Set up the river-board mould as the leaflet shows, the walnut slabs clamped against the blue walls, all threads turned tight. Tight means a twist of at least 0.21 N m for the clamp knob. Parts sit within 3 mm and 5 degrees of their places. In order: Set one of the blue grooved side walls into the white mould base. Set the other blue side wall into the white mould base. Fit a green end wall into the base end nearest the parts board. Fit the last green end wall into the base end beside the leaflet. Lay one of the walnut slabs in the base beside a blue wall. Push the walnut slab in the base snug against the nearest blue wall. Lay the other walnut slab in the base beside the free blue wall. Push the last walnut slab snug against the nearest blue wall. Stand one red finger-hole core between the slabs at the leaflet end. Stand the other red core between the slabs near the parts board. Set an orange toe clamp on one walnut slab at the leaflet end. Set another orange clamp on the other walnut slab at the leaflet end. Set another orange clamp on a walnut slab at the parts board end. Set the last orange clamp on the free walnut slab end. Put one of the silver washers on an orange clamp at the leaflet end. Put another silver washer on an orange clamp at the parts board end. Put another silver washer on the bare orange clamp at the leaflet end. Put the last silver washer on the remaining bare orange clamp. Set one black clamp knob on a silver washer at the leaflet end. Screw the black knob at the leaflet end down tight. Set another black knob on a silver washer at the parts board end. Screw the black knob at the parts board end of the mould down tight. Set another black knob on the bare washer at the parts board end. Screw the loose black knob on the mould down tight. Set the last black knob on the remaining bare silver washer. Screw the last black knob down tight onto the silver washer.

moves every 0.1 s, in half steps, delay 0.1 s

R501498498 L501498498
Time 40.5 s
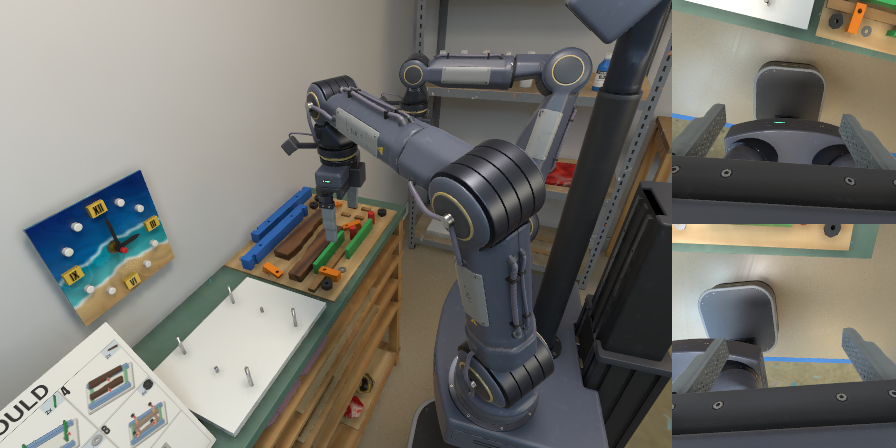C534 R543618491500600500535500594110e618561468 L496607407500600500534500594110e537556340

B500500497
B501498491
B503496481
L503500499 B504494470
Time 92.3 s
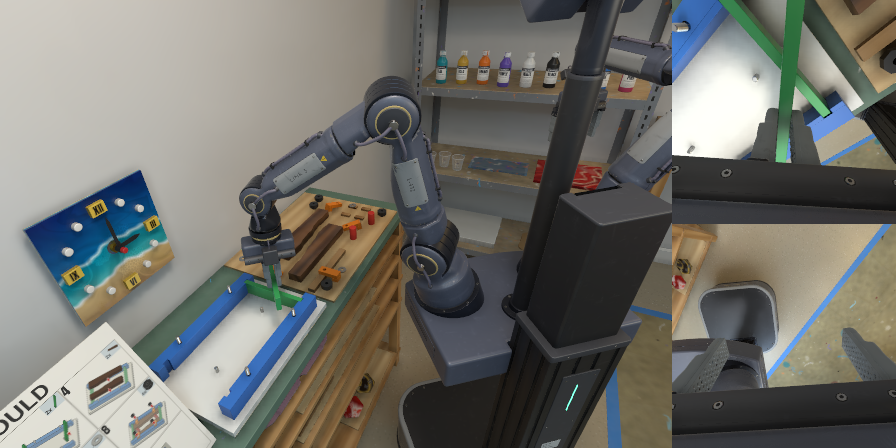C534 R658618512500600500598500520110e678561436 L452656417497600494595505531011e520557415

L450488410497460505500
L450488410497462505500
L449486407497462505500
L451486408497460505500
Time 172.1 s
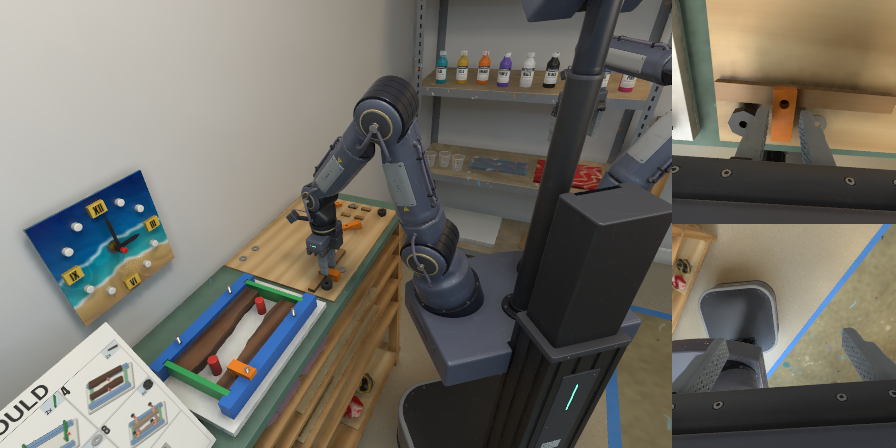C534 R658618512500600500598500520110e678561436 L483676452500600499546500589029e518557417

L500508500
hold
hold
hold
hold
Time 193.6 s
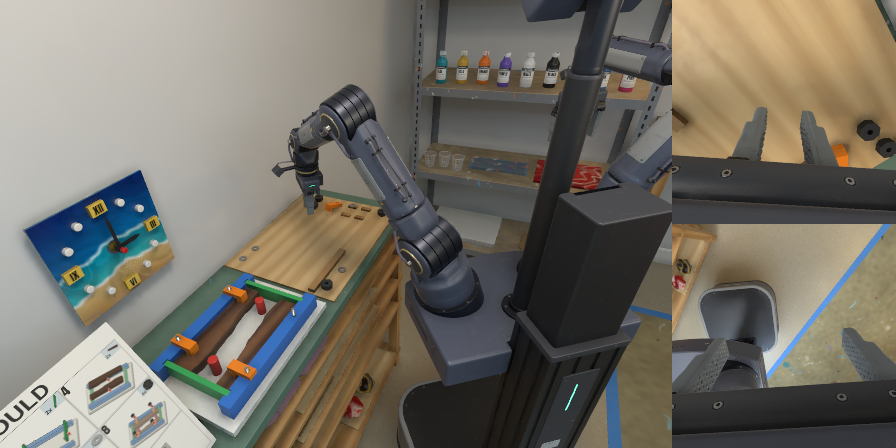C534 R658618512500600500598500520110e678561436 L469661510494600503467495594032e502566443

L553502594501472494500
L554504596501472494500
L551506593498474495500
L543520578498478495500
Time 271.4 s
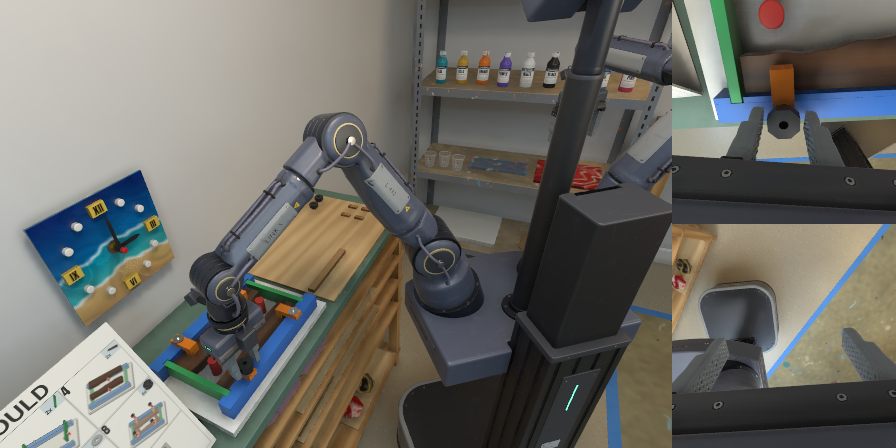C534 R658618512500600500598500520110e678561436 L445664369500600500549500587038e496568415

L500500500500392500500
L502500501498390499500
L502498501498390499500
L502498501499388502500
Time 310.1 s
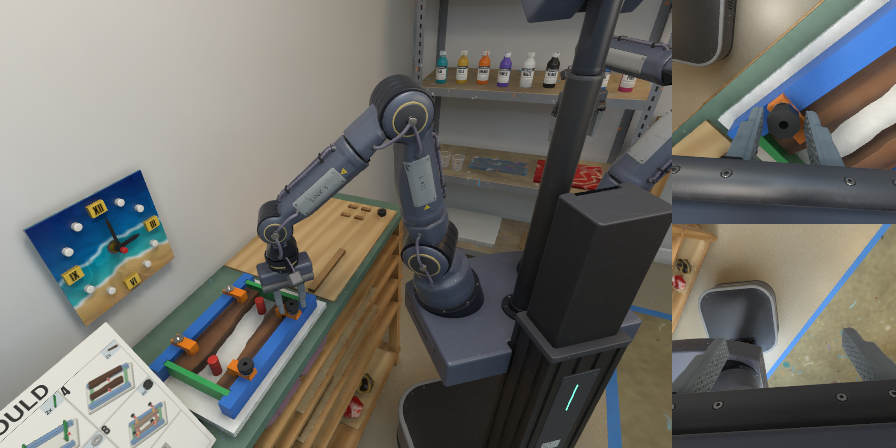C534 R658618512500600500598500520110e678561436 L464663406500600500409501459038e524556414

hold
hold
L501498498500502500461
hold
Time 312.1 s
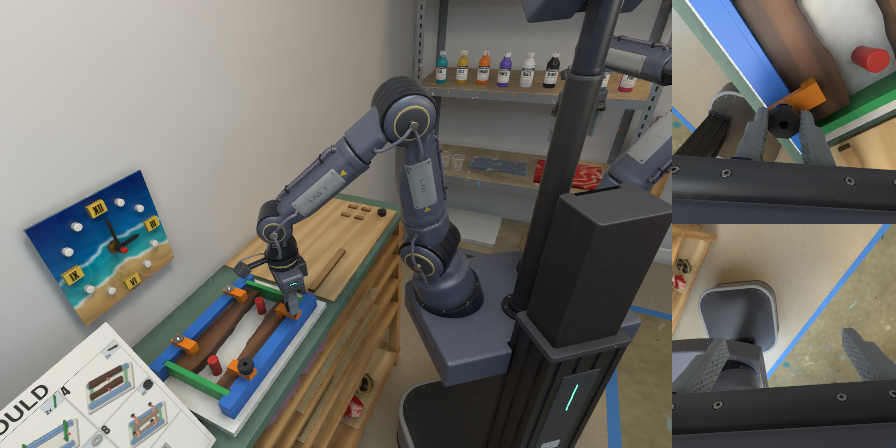C534 R658618512500600500598500520110e678561436 L464663407500600500467500594028e525556411

L503500499501608498500
L503500499501610498500
L503500499501610498500
L503500499501608498500
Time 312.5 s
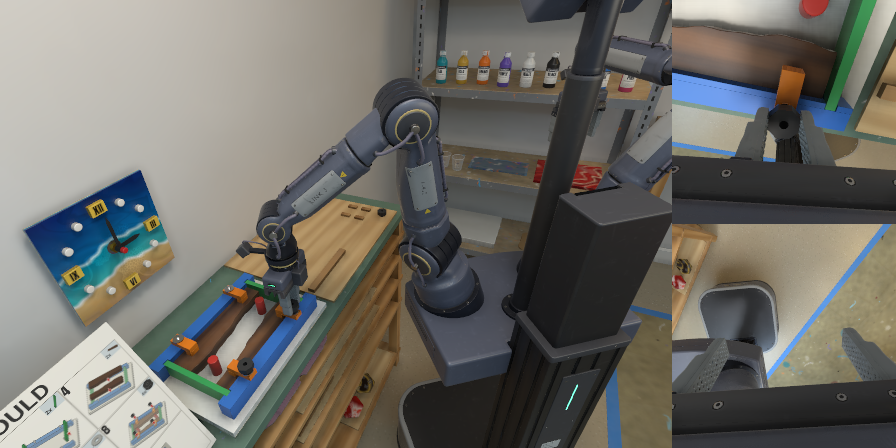C534 R658618512500600500598500520110e678561436 L464663407500600500544500590028e525556409

L504500497501608498500e503504475
L504500497501608498500
L504500497501610498500
L502500496501612498500
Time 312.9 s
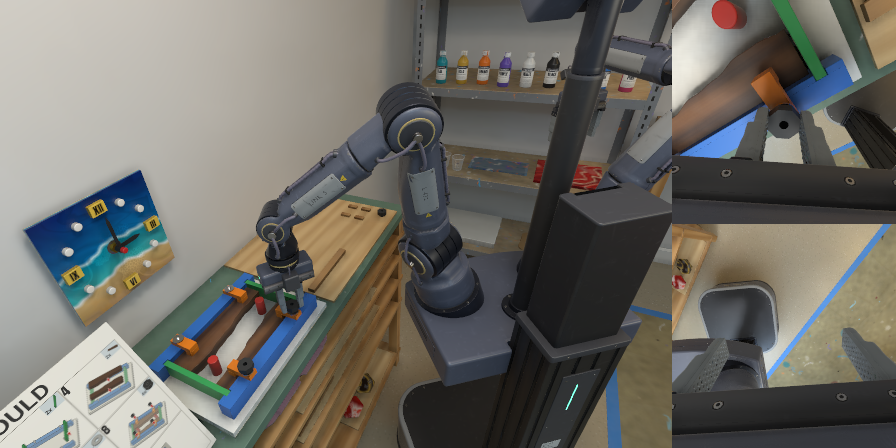C534 R658618512500600500598500520110e678561436 L464663407500600500594500533028e526557404

L502500496501610498500
L502500496501610498500
L502500496500608500500
L501500498500608500500
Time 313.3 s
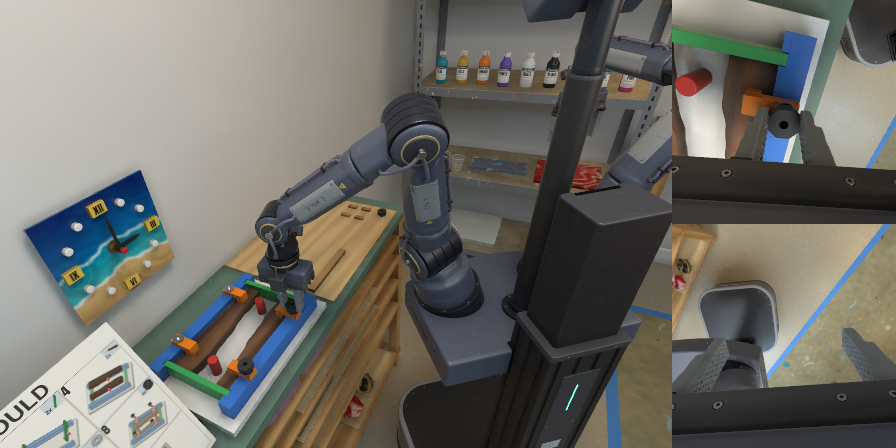C534 R658618512500600500598500520110e678561436 L464663407500600500590500457028e527559396

L501500498500610500500
L501500498500610500500
L499500497500608500500
L499500497500608500500
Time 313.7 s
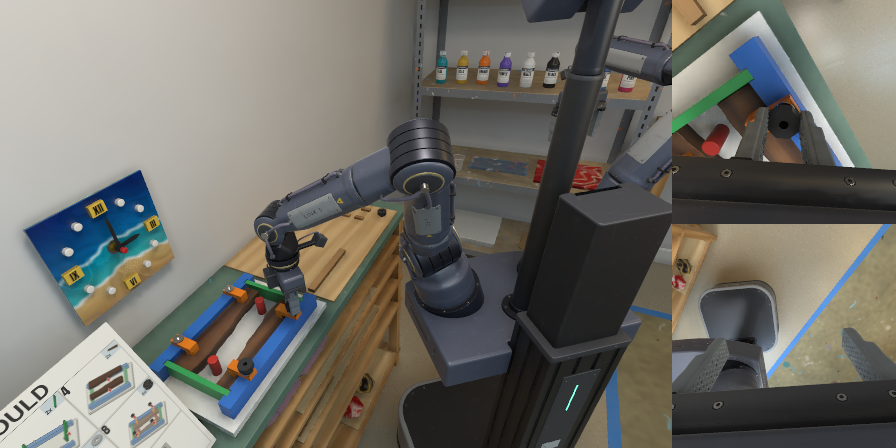C534 R658618512500600500598500520110e678561436 L464663407500600500533500406028e528565384

L501500498500602500500e490558422
L499500497500566500500e492550438
L500500500500526500500
hold
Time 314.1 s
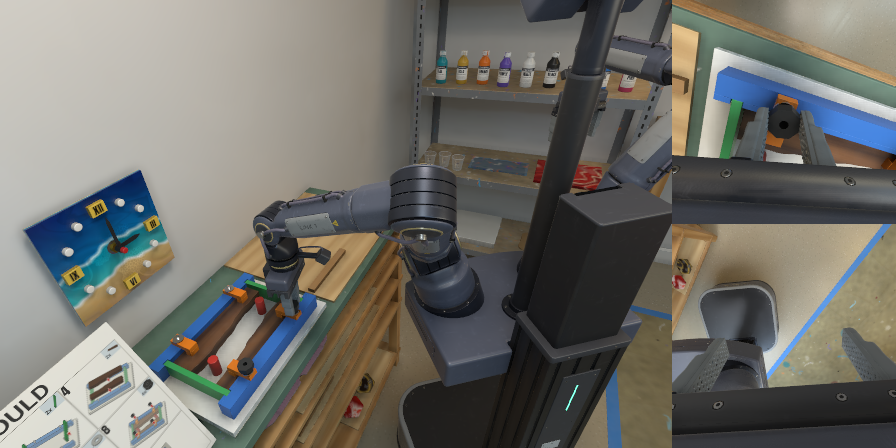C534 R658618512500600500598500520110e678561436 L464663407500600500475500403028e526575369

hold
L500500500500500500510
hold
hold
L500500500
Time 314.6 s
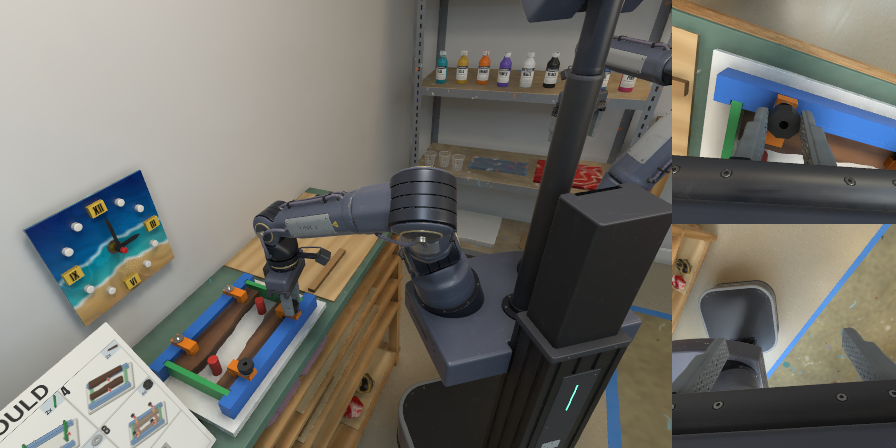C534 R658618512500600500598500520110e678561436 L464663406500600500475500403037e526576369

L500500500500476500500
L500500500500434500500
L500498500500404500500
L500498500500390500500
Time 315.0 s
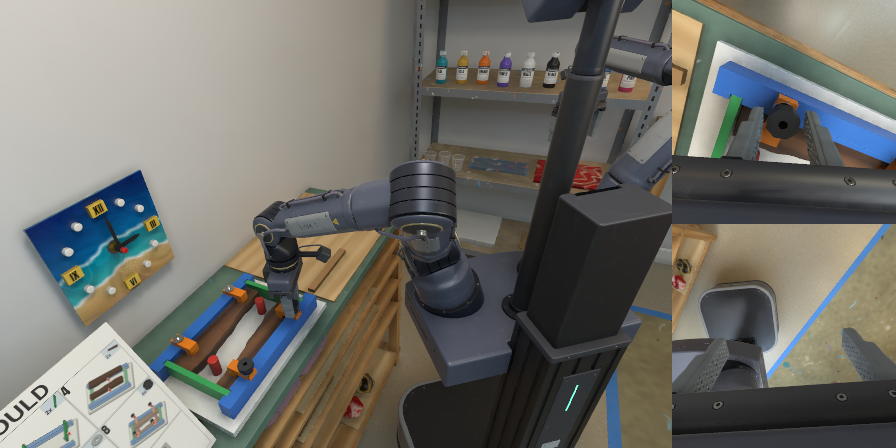C534 R658618512500600500598500520110e678561436 L464664406500600500495500400038e527573372

L500500500500390500500
L502500501500392500500
L502500501498392499500
L500500500500390500500
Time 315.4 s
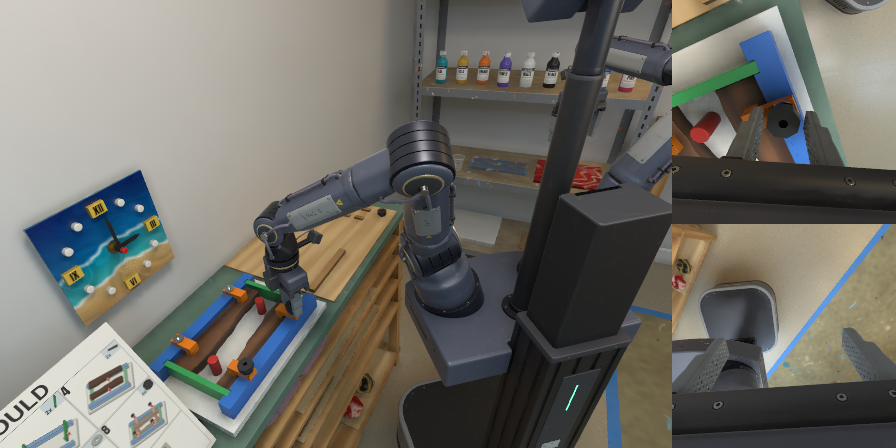C534 R658618512500600500598500520110e678561436 L464664406500600500567500425038e527564385

L500498500500390500500
L501498498500390500500
L500500500500392500500
L500500500500392500500
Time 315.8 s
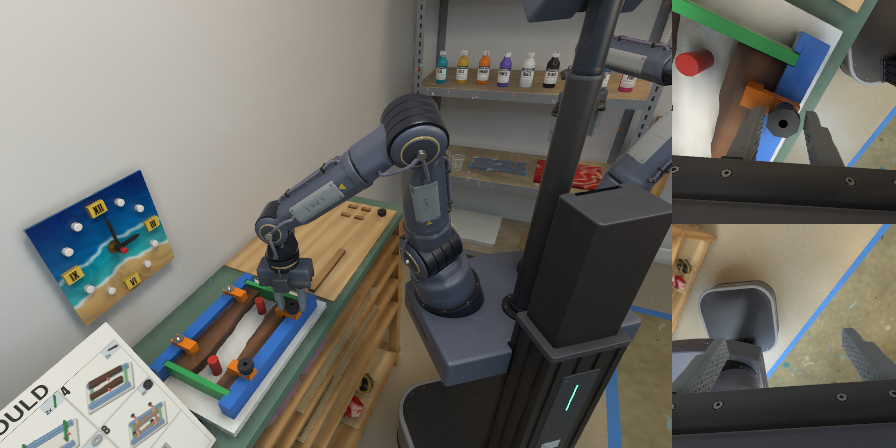C534 R658618512500600500598500520110e678561436 L464663406500600500600500495038e527559397

L500500500500390500500
L500500500500390500500
L503500499500392500500
L503498499500390500500
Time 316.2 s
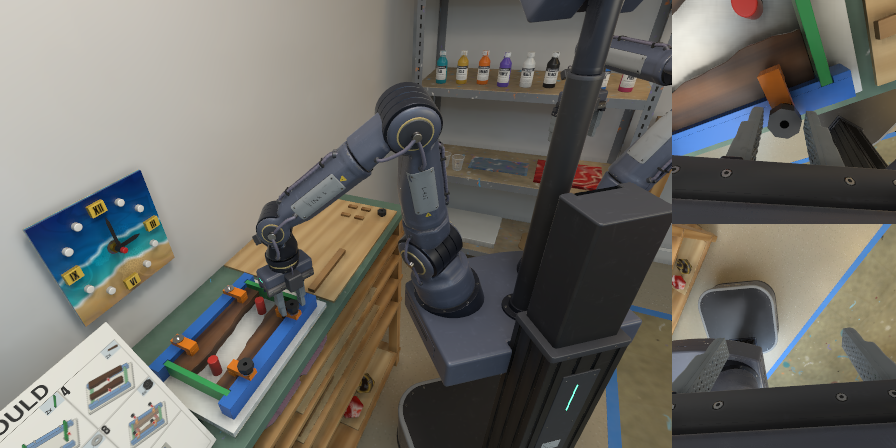C534 R658618512500600500598500520110e678561436 L464664407500600500575500567038e526557405

L500498500500392500500
L500500500500390500500
L500500500500390500500
L501500498500392500500
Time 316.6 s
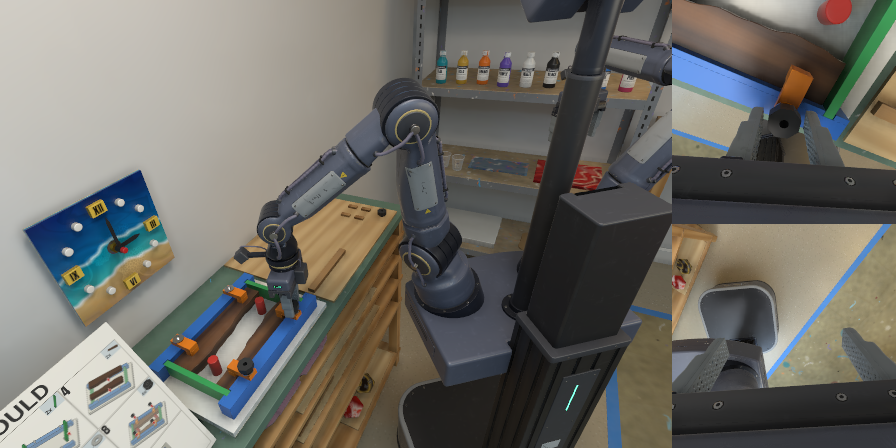C534 R658618512500600500598500520110e678561436 L464664407500600500505500600038e525556409

L501498498500390500500
L500498500500390500500
L500500500500392500500
L500500500500392500500
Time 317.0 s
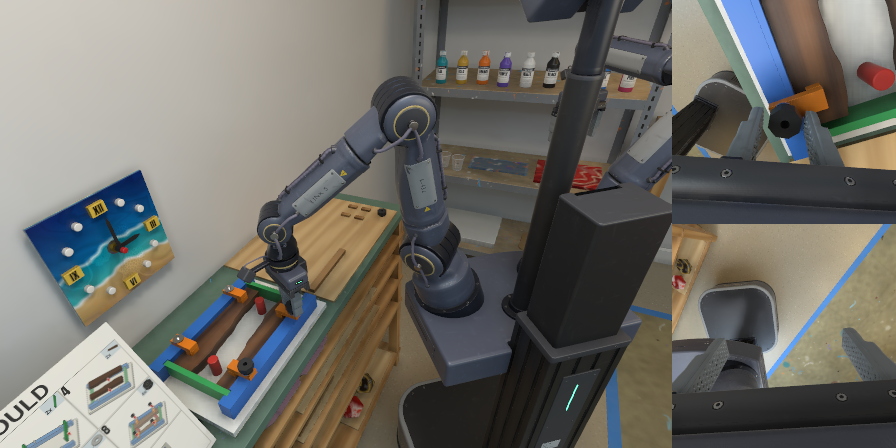C534 R658618512500600500598500520110e678561436 L464663406500600500433500574038e525556411

L500500500500390500500
L500498500500392500500
L501498498500390500500
L501500498500388500500
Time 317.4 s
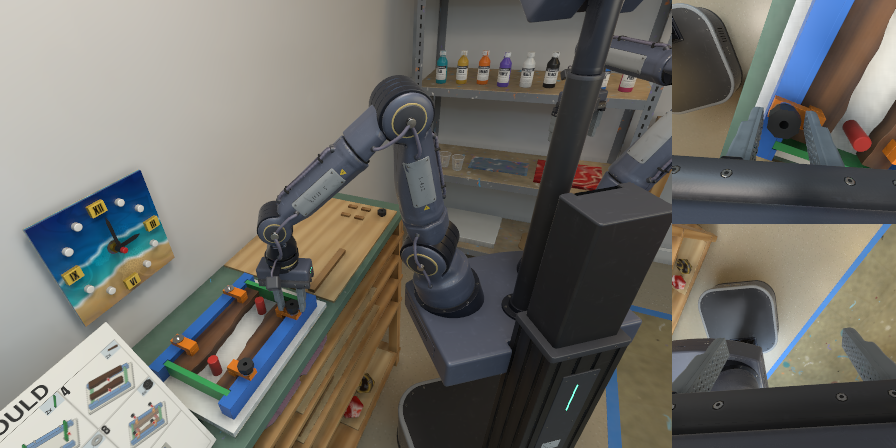C534 R658618512500600500598500520110e678561436 L464664407501600500400501506038e524556413

L503500499500412500500
L502500501500456500500
hold
hold
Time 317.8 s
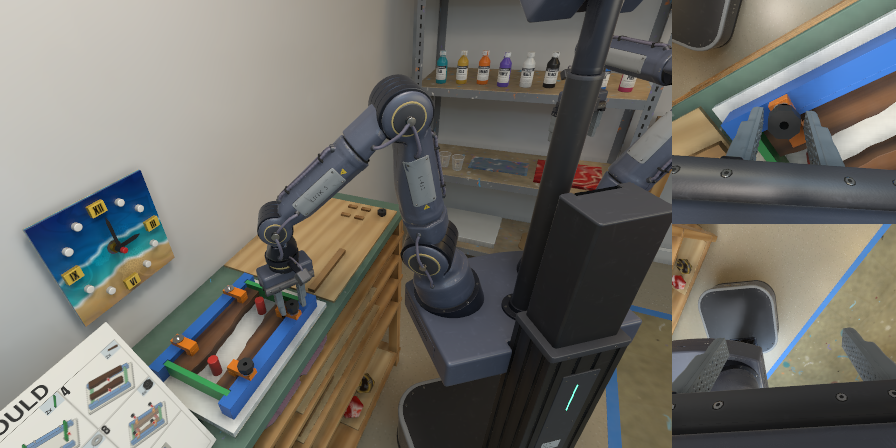C534 R658618512500600500598500520110e678561436 L464664406501600500414501449038e524556414

L500498500499500502461
hold
hold
hold
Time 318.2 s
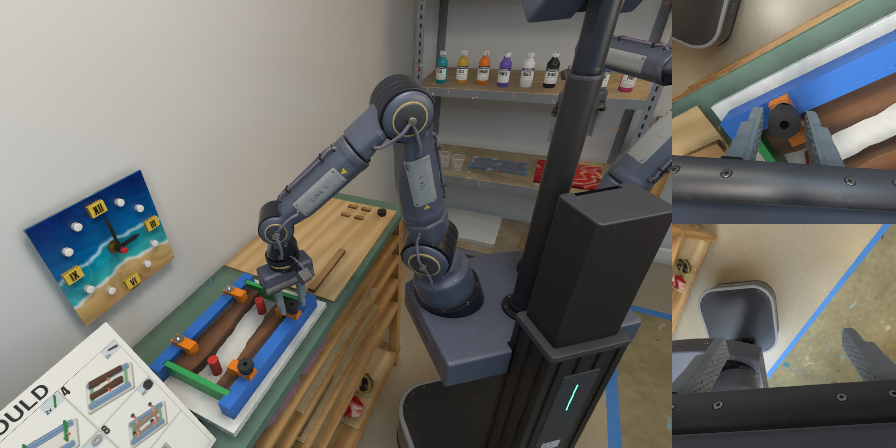C534 R658618512500600500598500520110e678561436 L464663407500600500414500449038e525556414

hold
hold
L500500500500508500500
L500500500500544500500
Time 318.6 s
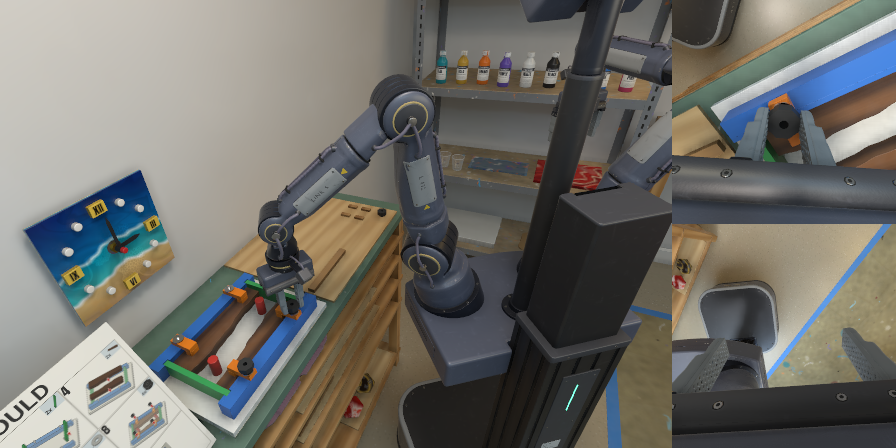C534 R658618512500600500598500520110e678561436 L464663407500600500414500449028e525556414

L500500500500584500500
L500500500501606498500
L500500500501608498500
L502500501500608500500
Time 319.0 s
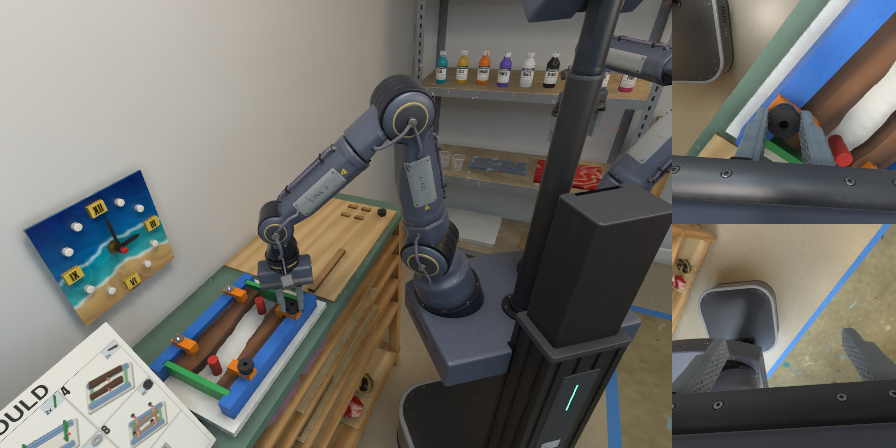C534 R658618512500600500598500520110e678561436 L464663406500600500400500496028e525556413

L502500501500608500500
L503500499501610498500
L503500499501610498500
L503500499500612500500
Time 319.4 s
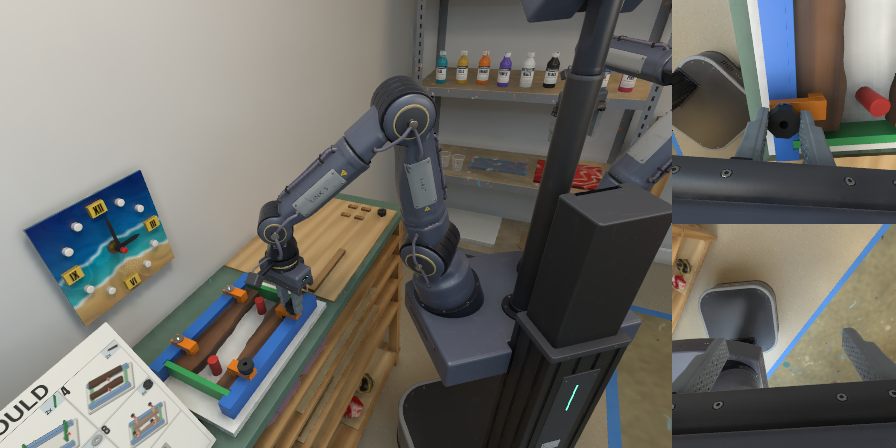C534 R658618512500600500598500520110e678561436 L464663407500600500426500567028e525556412

L503500499500610500500
L503500499501608498500
L503500499500608500500
L503500499500610500500
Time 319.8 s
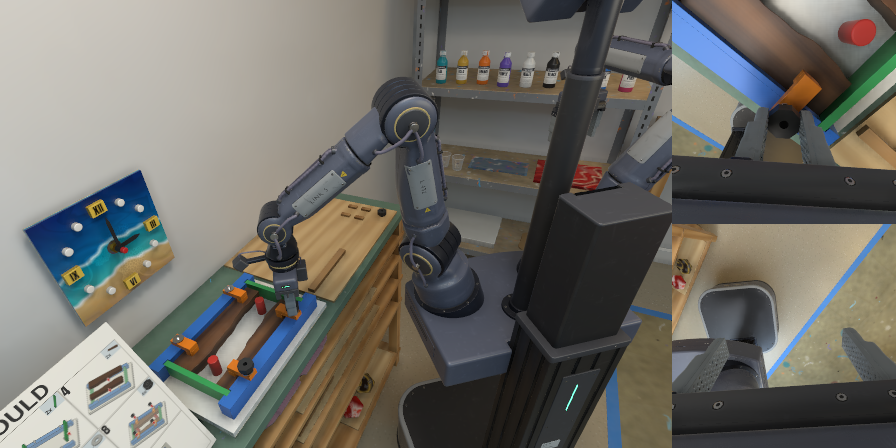C534 R658618512500600500598500520110e678561436 L464664407500600500495500600028e525556410

L503500499501608498500
L503500499500608500500e502504477
L503500499500610500500
L503500499500610500500
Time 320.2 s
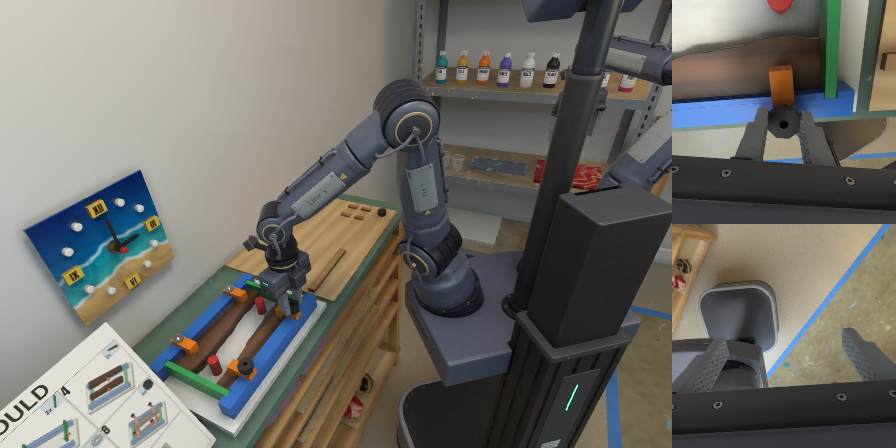C534 R658618512500600500598500520110e678561436 L464664407500600500567500574028e526557406

L501500498500610500500
L501500498500608500500
L501500498500610500500
L501500498500610500500
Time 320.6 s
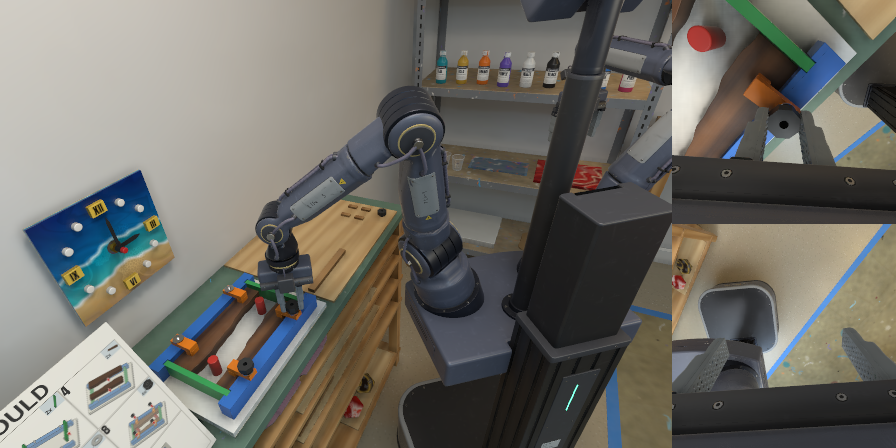C534 R658618512500600500598500520110e678561436 L464664407500600500600500504028e526558400

L501500498500610500500
L501500498500608500500
L501500498500608500500
L501500498500610500500
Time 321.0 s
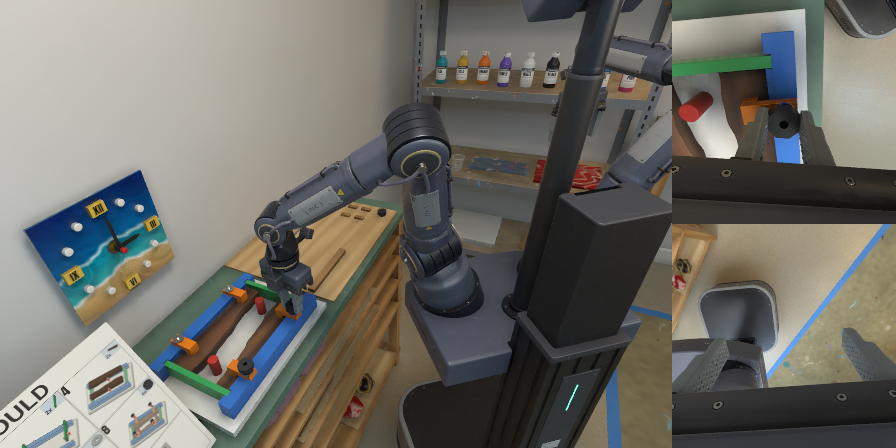C534 R658618512500600500598500520110e678561436 L464664407500600500574500432028e527562389

L501500498500608500500
L501500498500608500500
L501500498500600500500e492556428
L501500498500564500500
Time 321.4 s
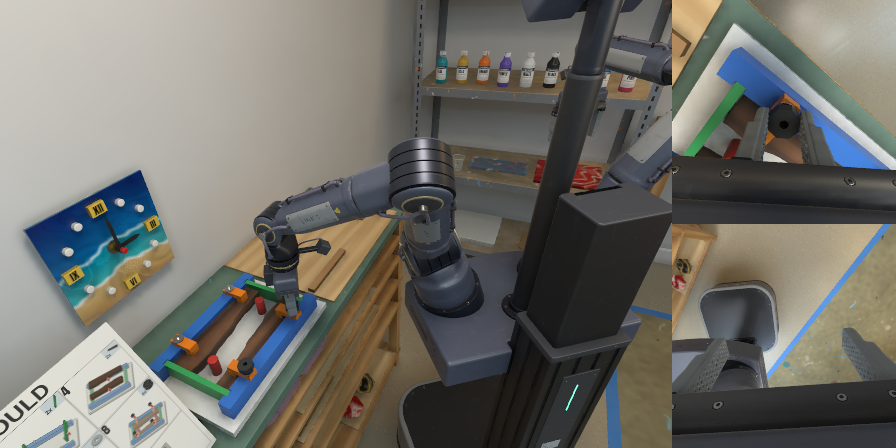C534 R658618512500600500598500520110e678561436 L464664407500600500504500400028e527570375

L500500500500524500500
hold
hold
L500500500500500500510
hold
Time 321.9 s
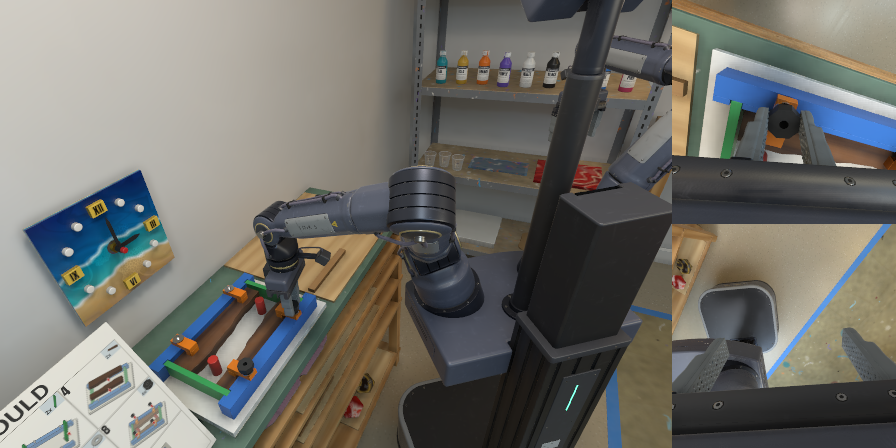C534 R658618512500600500598500520110e678561436 L464664407500600500475500403028e526575369

hold
hold
hold
hold
L500500500500476500500
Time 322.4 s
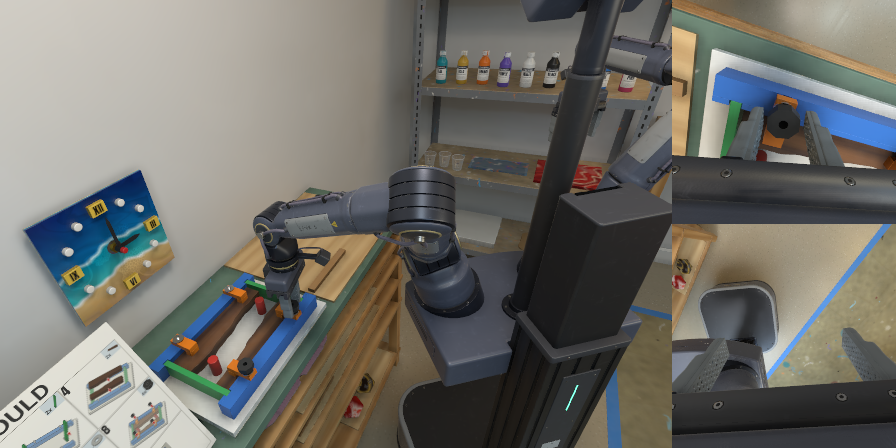C534 R658618512500600500598500520110e678561436 L464664406500600500475500403038e526575369

L500500500500434500500
L502498501500402500500
L502498501500394500500
L500500500500392500500
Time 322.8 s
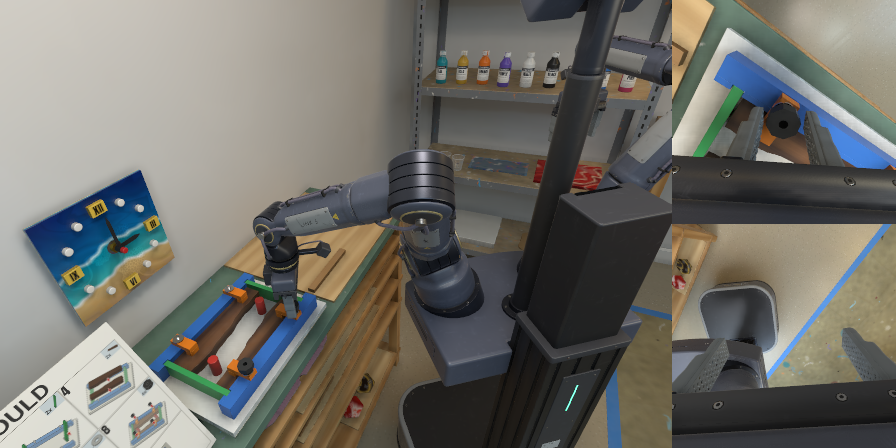C534 R658618512500600500598500520110e678561436 L464664406500600500515500401038e527570375

L500500500500390500500
L500500500500392500500
L500498500500392500500
L500498500500392500500
